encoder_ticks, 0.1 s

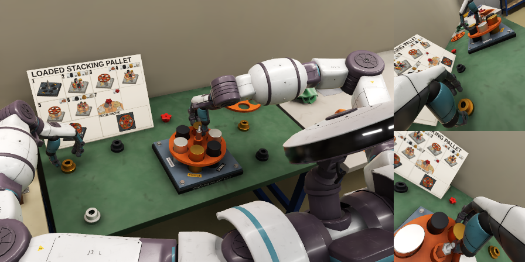R joints 142 29 -102 112 -116 78 -92, 739 34 117, 0 0 -100, 100 0 0, 45, tips 21 25 153, 35 91 155, 9 92 155. L joints 116 70 -76 78 117 -71 -57, 777 510 60, 0 -1 -100, -49 87 -1, 55, tips 21 -20 153, 34 -95 154, 9 -95 154. Torso joints 281. Base. Camera -185 485 921, 70 -34 -63, -37 -92 8
3662,2379,891,3328,724,2934,1001,45,21,25,153,35,91,155,9,92,155,3363,2841,1181,2937,3374,1240,1399,55,21,-20,153,34,-95,154,9,-95,154,281,0,0,2048

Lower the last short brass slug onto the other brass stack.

3669,2380,898,3326,735,2939,994,54,21,20,153,35,97,155,9,98,155,3363,2842,1182,2938,3374,1240,1399,55,21,-20,153,34,-96,154,9,-95,154,281,0,0,2048
